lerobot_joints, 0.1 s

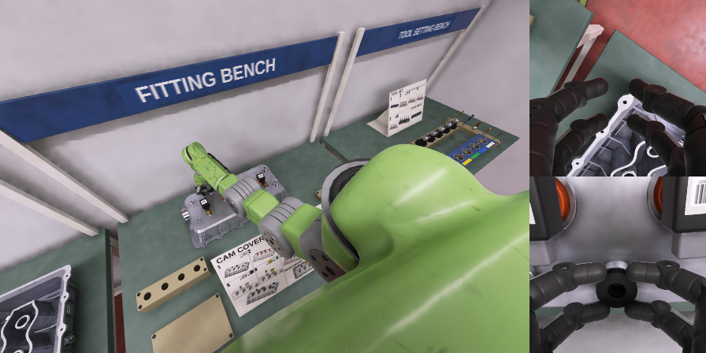R joints -6 39 19 31 145 108 71, 650 -138 74, 0 -1 -100, 16 99 -1, 14, tips 19 -16 130, 18 15 131, -18 13 131, -18 -15 131. L joints 76 -51 91 71 57 -144 -85, 152 491 167, 0 0 -100, -41 91 0, 16, tips 18 16 147, 18 -16 147, -18 -16 147, -18 17 147. Torso joints 845. Base. Head -38 52. Camera 93 -45 811, 49 -38 -78, -61 -79 0
{"right_j1.pos": -6.1, "right_j2.pos": 38.8, "right_j3.pos": 19.4, "right_j4.pos": 30.8, "right_j5.pos": 145.1, "right_j6.pos": 108.1, "right_j7.pos": 70.7, "right_grip.pos": 11, "right_thumb_x.pos": 18.9, "right_thumb_y.pos": -15.6, "right_thumb_z.pos": 130.4, "right_index_x.pos": 18.4, "right_index_y.pos": 14.6, "right_index_z.pos": 130.9, "right_middle_x.pos": -18.4, "right_middle_y.pos": 13.0, "right_middle_z.pos": 131.0, "right_ring_x.pos": -18.4, "right_ring_y.pos": -14.7, "right_ring_z.pos": 130.8, "left_j1.pos": 76.4, "left_j2.pos": -51.4, "left_j3.pos": 90.7, "left_j4.pos": 71.4, "left_j5.pos": 56.5, "left_j6.pos": -143.6, "left_j7.pos": -85.4, "left_grip.pos": 13, "left_thumb_x.pos": 18.5, "left_thumb_y.pos": 16.0, "left_thumb_z.pos": 146.6, "left_index_x.pos": 18.4, "left_index_y.pos": -16.2, "left_index_z.pos": 146.5, "left_middle_x.pos": -18.4, "left_middle_y.pos": -16.1, "left_middle_z.pos": 147.0, "left_ring_x.pos": -18.4, "left_ring_y.pos": 16.7, "left_ring_z.pos": 147.1, "t1.pos": 844.6, "forward.pos": 0.0, "left.pos": 0.0, "turn_left.pos": 0.0, "pan.pos": -37.9, "tilt.pos": 51.6}

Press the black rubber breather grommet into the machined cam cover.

{"right_j1.pos": -6.1, "right_j2.pos": 38.7, "right_j3.pos": 19.4, "right_j4.pos": 30.9, "right_j5.pos": 145.2, "right_j6.pos": 108.0, "right_j7.pos": 70.8, "right_grip.pos": 15, "right_thumb_x.pos": 18.9, "right_thumb_y.pos": -17.9, "right_thumb_z.pos": 130.5, "right_index_x.pos": 18.4, "right_index_y.pos": 17.6, "right_index_z.pos": 130.9, "right_middle_x.pos": -18.4, "right_middle_y.pos": 16.0, "right_middle_z.pos": 131.0, "right_ring_x.pos": -18.4, "right_ring_y.pos": -17.3, "right_ring_z.pos": 130.9, "left_j1.pos": 76.4, "left_j2.pos": -51.4, "left_j3.pos": 90.7, "left_j4.pos": 71.5, "left_j5.pos": 56.5, "left_j6.pos": -143.6, "left_j7.pos": -85.4, "left_grip.pos": 13, "left_thumb_x.pos": 18.5, "left_thumb_y.pos": 16.3, "left_thumb_z.pos": 146.8, "left_index_x.pos": 18.4, "left_index_y.pos": -16.6, "left_index_z.pos": 146.8, "left_middle_x.pos": -18.4, "left_middle_y.pos": -16.0, "left_middle_z.pos": 147.0, "left_ring_x.pos": -18.4, "left_ring_y.pos": 17.0, "left_ring_z.pos": 147.4, "t1.pos": 844.6, "forward.pos": 0.0, "left.pos": -0.1, "turn_left.pos": 0.0, "pan.pos": -37.9, "tilt.pos": 51.6}
